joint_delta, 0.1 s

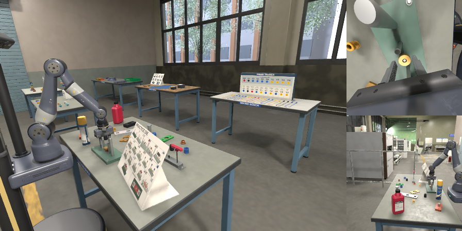R joints 22 27 114 0 39 -113, 364 -124 63, 1 0 -100, -100 0 -1, 43. Torso joints 471. Base. Camera -30 -1256 580, 63 72 -29, 75 -67 -4

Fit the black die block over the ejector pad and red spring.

R477445477497573502500 B500500500
